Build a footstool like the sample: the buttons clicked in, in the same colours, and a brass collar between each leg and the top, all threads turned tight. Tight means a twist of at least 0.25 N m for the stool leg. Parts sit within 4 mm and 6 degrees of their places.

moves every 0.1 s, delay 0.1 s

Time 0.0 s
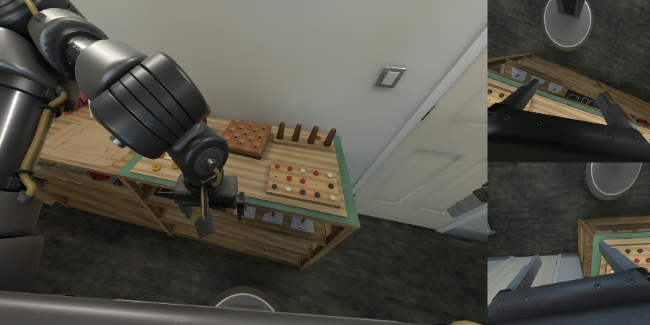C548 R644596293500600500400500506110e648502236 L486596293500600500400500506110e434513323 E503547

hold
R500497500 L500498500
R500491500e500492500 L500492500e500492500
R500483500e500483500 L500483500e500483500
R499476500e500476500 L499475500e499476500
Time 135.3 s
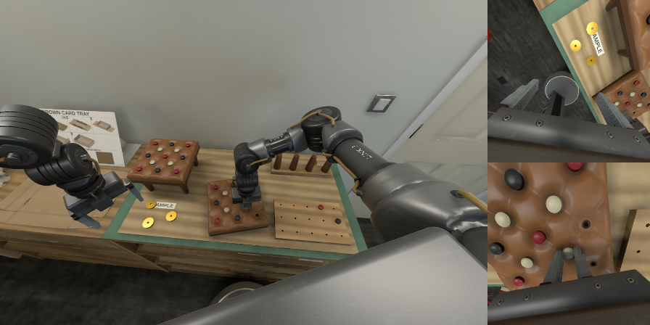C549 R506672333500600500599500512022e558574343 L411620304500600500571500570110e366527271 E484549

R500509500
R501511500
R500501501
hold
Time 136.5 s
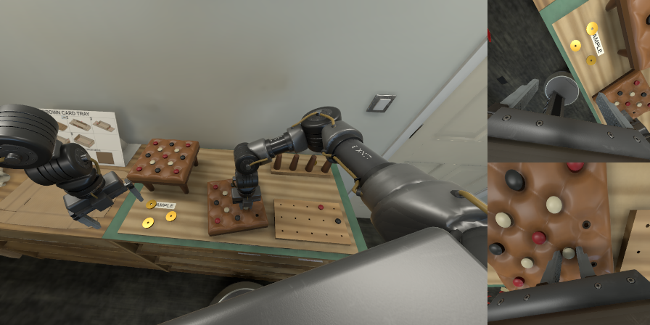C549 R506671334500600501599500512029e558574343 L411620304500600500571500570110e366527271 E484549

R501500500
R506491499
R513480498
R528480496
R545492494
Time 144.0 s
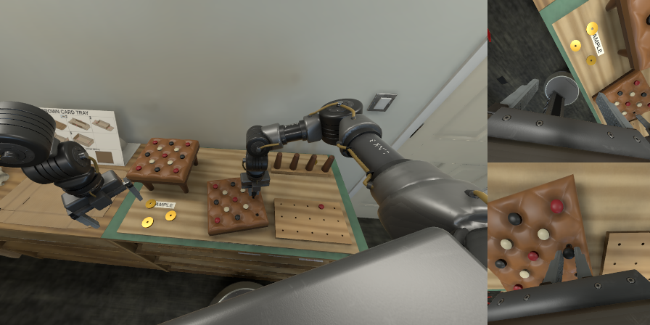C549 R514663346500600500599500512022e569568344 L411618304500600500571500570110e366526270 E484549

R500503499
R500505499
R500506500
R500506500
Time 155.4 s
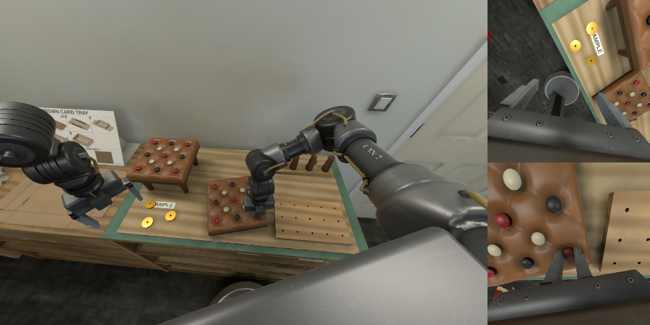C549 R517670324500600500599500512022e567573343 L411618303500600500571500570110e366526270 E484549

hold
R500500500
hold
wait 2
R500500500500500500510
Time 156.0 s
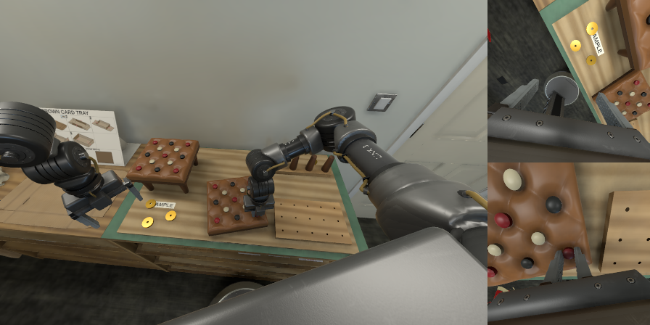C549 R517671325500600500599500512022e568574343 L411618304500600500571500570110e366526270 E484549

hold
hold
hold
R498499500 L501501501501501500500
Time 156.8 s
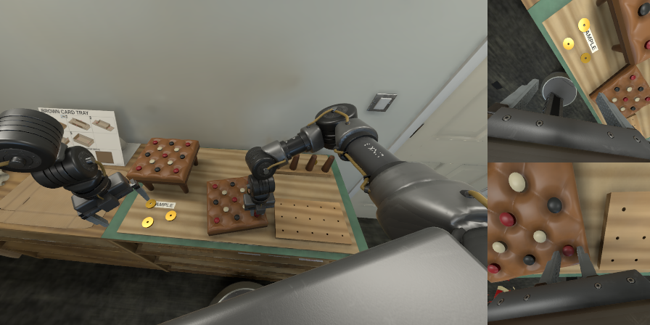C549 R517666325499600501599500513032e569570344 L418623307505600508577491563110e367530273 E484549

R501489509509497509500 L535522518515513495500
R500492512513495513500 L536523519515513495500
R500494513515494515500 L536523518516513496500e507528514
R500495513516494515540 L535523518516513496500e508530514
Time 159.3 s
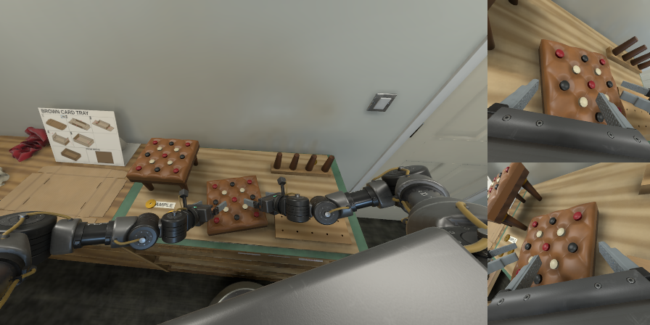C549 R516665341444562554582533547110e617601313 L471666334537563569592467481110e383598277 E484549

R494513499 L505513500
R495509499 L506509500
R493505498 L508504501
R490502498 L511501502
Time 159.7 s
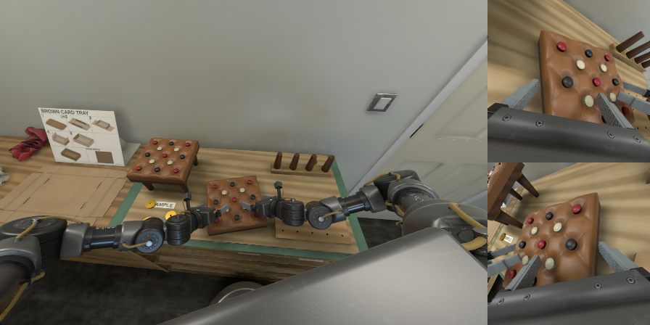C549 R514670341444562555582533546110e614605312 L473671335537563569592467481110e386602277 E484549

R487500498 L513500502
R486499497 L513500502
R485499497 L514499501
R485498496499497503500
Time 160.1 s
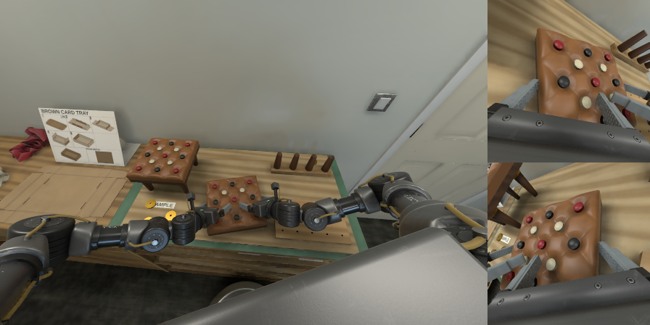C549 R512671341448564557585530544110e611607313 L475671335533564569594469483110e389603278 E484549

hold
L513498500
hold
R486495496 L513496500
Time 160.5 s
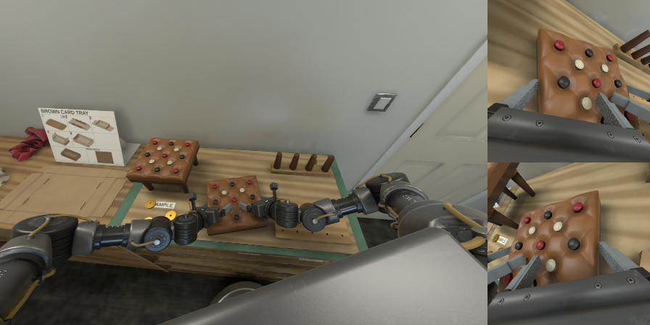C549 R512671341449564557586529543110e610607313 L475671335532564570594470484110e389603278 E484549

R486491496 L513492500
R485484496495495505500 L514485500497505494500
R485474498488495504500 L515475501489505493500e497472518
R486469499482495503500 L516469502484504492500e500461526
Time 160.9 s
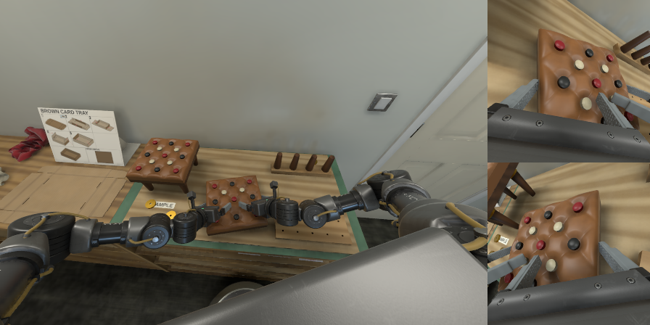C549 R512667340450569552586532541110e612602316 L474668335533569565594468487110e388598281 E484549

R488468500480495502500 L517468503481504492500e506460528
R489472499479495502500 L517471502481504492500
R488472499479495502500e485456528 L517472502481504492500
R489473498479496502500 L517473501481504491500
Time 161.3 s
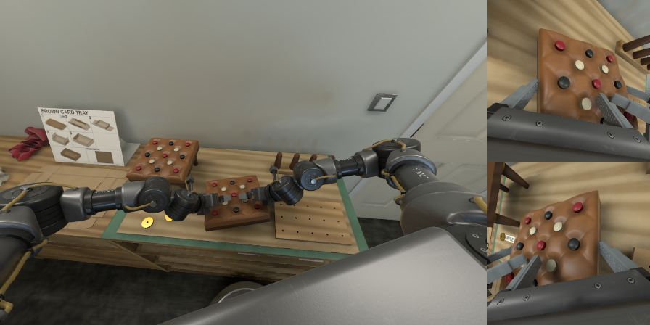C549 R512658341452582531587539531110e607582330 L475658336535582545592462498110e391582290 E484549

R490473497479497502500 L517474500481503491500
R491475497479497502500 L518475500481502491500
R491478498480497503500 L518477501481502491500
R491480499480498503500 L518479502482502491500
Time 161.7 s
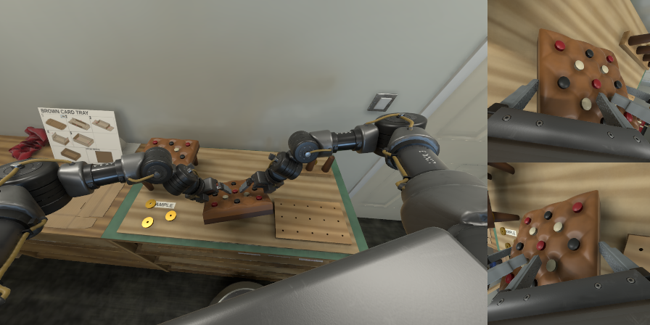C549 R514650342456590506589542520110e603570335 L477651336539590520590458510110e396572297 E484549

R491481499480498503500 L518481502482501491500
R491483498479498503500 L518483502482501490500
R491485498479499503500 L518485501481500490500
R491487499480500503500 L518487502481500490500
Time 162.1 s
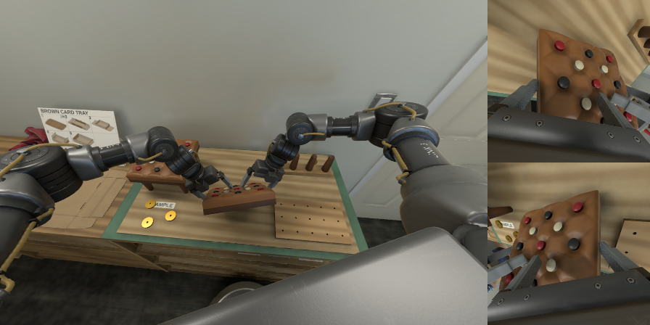C549 R515646342460590480591542508110e599565338 L478646336544590495588458522110e403568301 E484549

R491488499480500503500 L518488502482500491500
R490491499480500503500 L517491502481499491500
R490493499479500502500 L517494502481499491500
R489496500480501502500 L516496502481498491500
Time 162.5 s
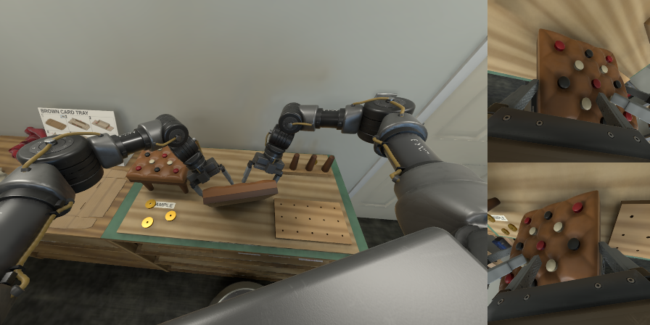C549 R517644343465583456592538497110e590564341 L480644337548583470586462534110e416566306 E484549

R489498500479501502500 L516499502481498491500e556501510
R489500500480502502500 L516501503481497491500e562504506
R488501499480502502500e456503506 L515502504483497491500e555513501
R487503499483502503500e458503504 L514502504485497492500e537520497
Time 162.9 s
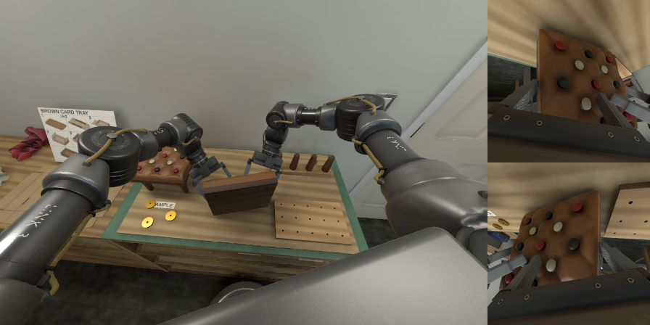C549 R518645343468569435594531488110e574564344 L480645337552570451584468544110e439566309 E484549

R485504499 L513503501491498493500e516519496
R484504498 L512505500e504514497
R486503496 L513504499e497508498
R487502496499504505500 L515502499
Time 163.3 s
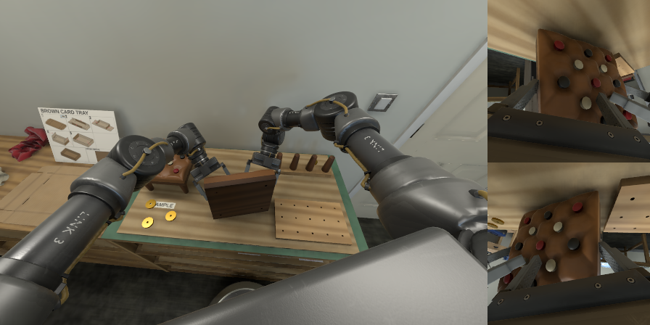C549 R518648344470565430595529486110e566565344 L481648338553565445584470546110e443571308 E484549

R488499497 L515499500
hold
hold
hold
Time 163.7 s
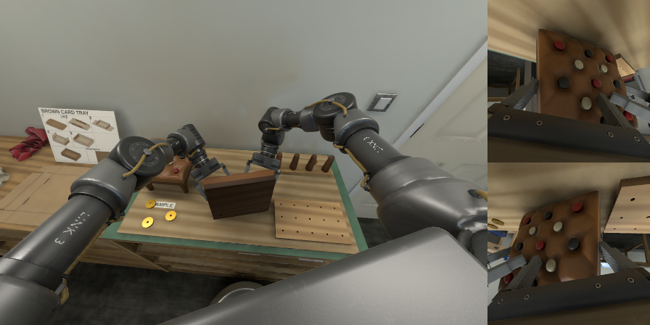C549 R517648344470565430595529486110e565565345 L480648338553565445584470545110e443571308 E484549

hold
R493499498 L509499499
R499499499 L503498498e484498501
R504499500 L498498498
R509498501500503503500 L493497498501496497500
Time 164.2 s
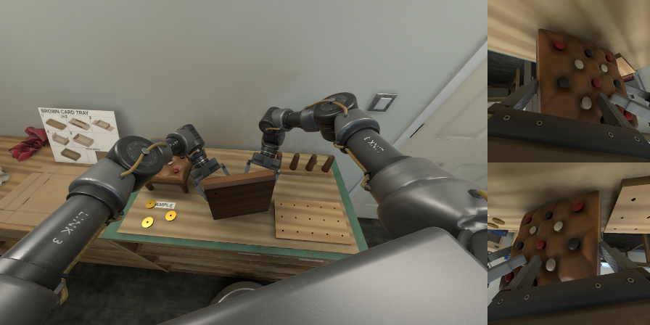C549 R517647344468563430594531485110e568566344 L480648337554564445583468546110e439570308 E484549

R509490503507502503500 L492490501508497500500
R506479505515501504500 L493479504515499502500
R501471506520500504500 L496471505520500503500
R500468506521500504500 L498468504521500503500
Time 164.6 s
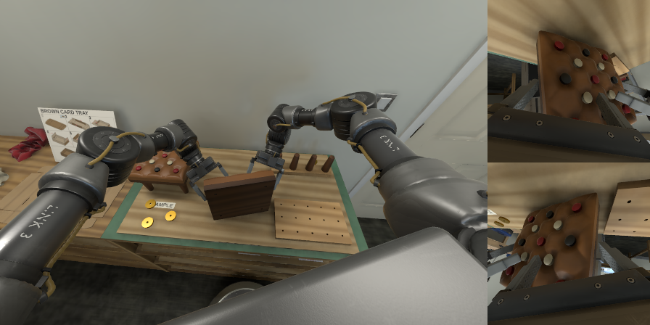C549 R520642345463570439592537488110e584561343 L477643338555570456582463543110e423560308 E484549

R498468506521500504500 L498468506521500503500
R498468505520501504500 L498468506521500504500
R499470502520501504500 L500470503520500504500
R501472498520500504500 L501471499520500504500
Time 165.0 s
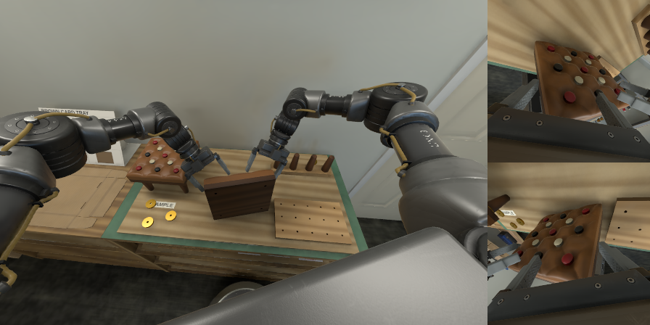C549 R520630348459583462590544499110e599553339 L477630340551583478584456531110e406551304 E484549

R503475490521500504500 L503475490520500503500
R503481481520500504500 L504481481520500503500
R504488475520500504500 L504489475521500503500
R504495473520499504500e524498486 L504495473521500504500
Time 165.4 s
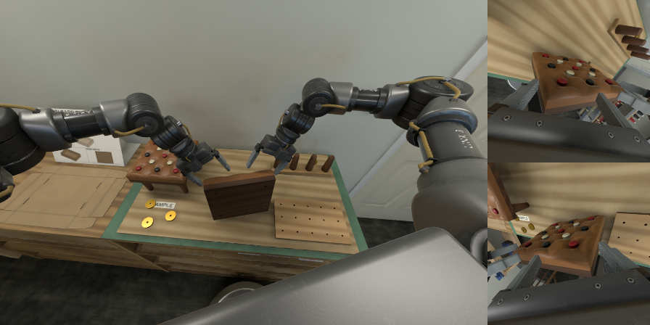C549 R520621343455588487588547512110e611550333 L478621336547588503586453519110e394545299 E484549

R505501473520499504500 L505501473520500504500
R505505474520500504500 L506505474520500504500e496501498
R504513478520500504500 L505513478520500503500e502508502
R502519483520500504500 L503519483520500503500
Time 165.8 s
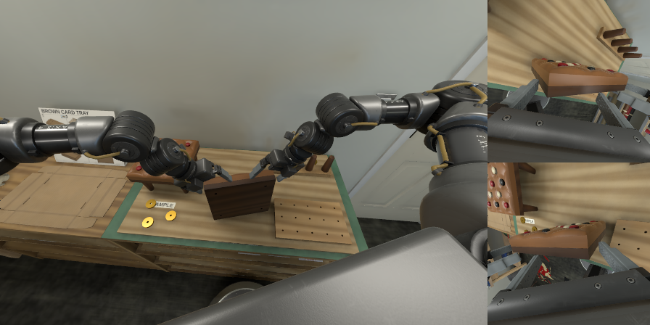C549 R522622333450586512585546526110e618553329 L480622325542586528589455505110e392546297 E484549

R501526491520500504500 L501526492520500503500
R499527499520500504500 L500527499520501504500
R499527503519500503500 L500527503519500504500
R499523504517500503500e520548471 L500523504517500503500
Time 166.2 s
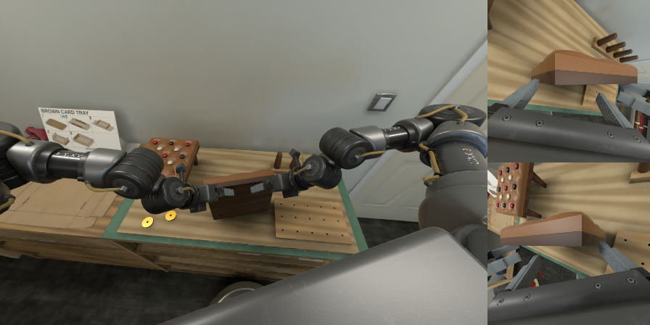C549 R522631330446577534582541538110e622569325 L480631322539577550591459493110e394560298 E484549

R500521504515500503500 L500520504515500502500
R501518504513501502500 L498518503513500502500e484548479
R500515504511501502500 L499515502511500501500e484542477
R499513504511500503500 L500514502511500501500e485546472
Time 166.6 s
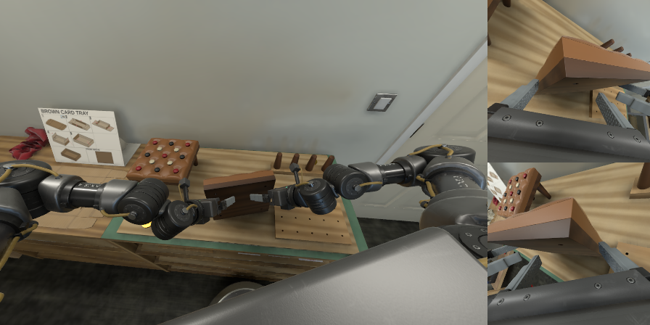C549 R522640331444567549581535546110e629588311 L481640324536566566592464485110e388579291 E484549

R500514505511500503500 L500513503511500501500e487556464
R501513505511500502500 L499512503511500502500e494563459
R500511505512500502500 L498510504511500502500e502561459
R499511505512500502500 L497510504511499502500e510554465
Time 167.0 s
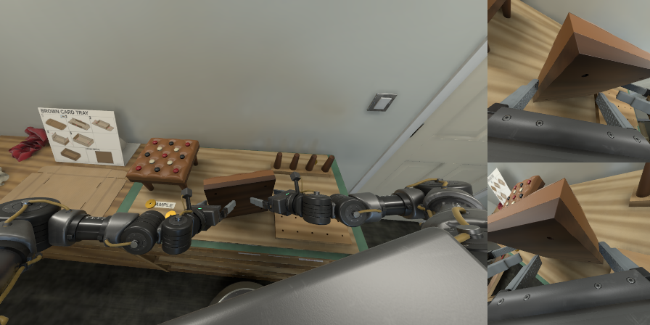C549 R522645332442559556580531550110e630603296 L481645324535559573593469481110e386601277 E484549

R498510504511501502500 L499508505511499501500
R493506502 L506505505
R488502499 L513501506504500500500
R485499498 L516499505
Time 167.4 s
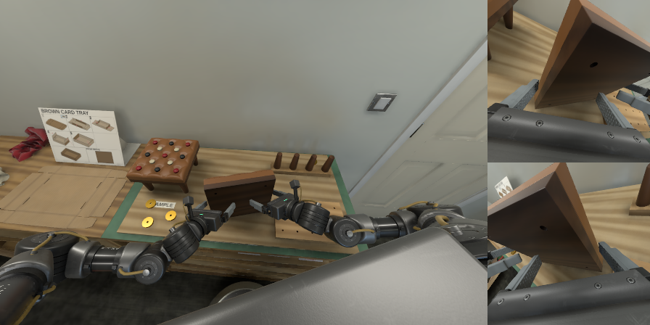C549 R521648333441551562580527553110e627612290 L481648326533551579594473478110e391612272 E484549

R486500498 L515499503
hold
R487499496 L515498500
hold
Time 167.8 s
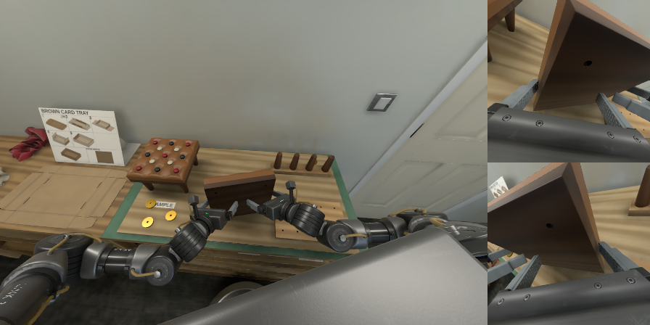C549 R519648333445553565583524550110e624616288 L482649327528553580595476482110e396615272 E484549

R487498495500495504500
hold
hold
R487494496 L514493499
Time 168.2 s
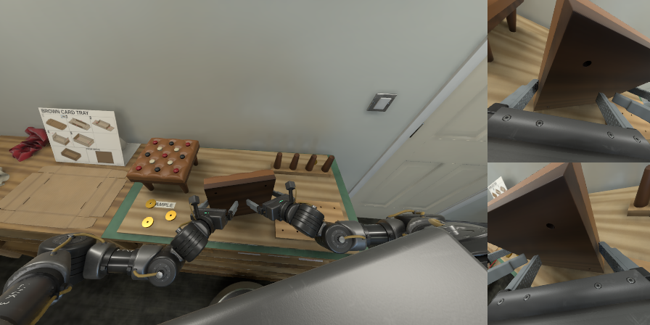C549 R519648333446552565583524550110e623617288 L482649327527553580596477483110e396615272 E484549

R487491496499495504500 L515490499501506495500
R487489497497495504500 L515487500498506494500
R486489496494494503500 L516486499495506494500e485469518
R485489496492494503500 L515487499494506494500e484462523
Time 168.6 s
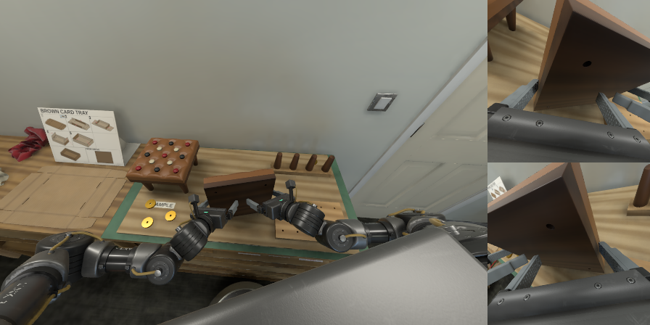C549 R519647333446555564584526548110e624613291 L482647327528556578595474484110e393610274 E484549

R485489496492494503500 L515489499494506494500e489463523
R485490496491494503500 L515490501493506494500e495466523
R484491496491494504500 L514490502492507493500e502467523
R485493497490494504500 L513491503490506493500e507468525
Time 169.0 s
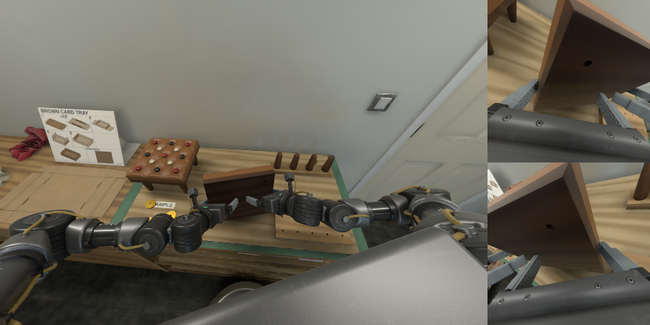C549 R519645333448564557585529544110e625600306 L482646327529563572595471488110e390597283 E484549

R485493498489494504500 L513491503489506493500e509470523
R485493500486494503500 L514490503487505493500
R484494501482494502500 L513491503483505492500
R484495502479495501500 L512492504481504491500
